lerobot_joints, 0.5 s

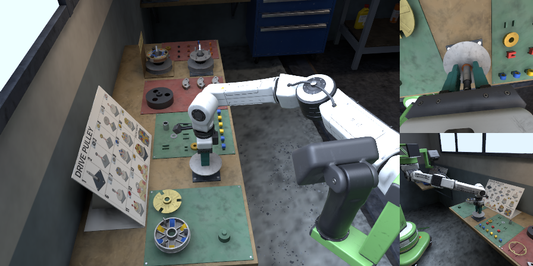R joints 30 92 -115 56 -74 70 -25, 946 -7 67, 0 0 -100, 75 -66 0, 32. Torso joints 420. Base. Camera 376 523 914, 54 -49 -68, -70 -72 -4
{"j1.pos": 30.1, "j2.pos": 91.6, "j3.pos": -114.7, "j4.pos": 56.3, "j5.pos": -74.3, "j6.pos": 70.4, "j7.pos": -25.3, "grip.pos": 34, "t1.pos": 419.8, "forward.pos": 0.0, "left.pos": 0.0, "turn_left.pos": 0.0}

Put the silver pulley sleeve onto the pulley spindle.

{"j1.pos": 31.3, "j2.pos": 96.1, "j3.pos": -112.6, "j4.pos": 58.6, "j5.pos": -72.4, "j6.pos": 74.1, "j7.pos": -24.7, "grip.pos": 34, "t1.pos": 419.9, "forward.pos": 0.0, "left.pos": 0.0, "turn_left.pos": 0.0}
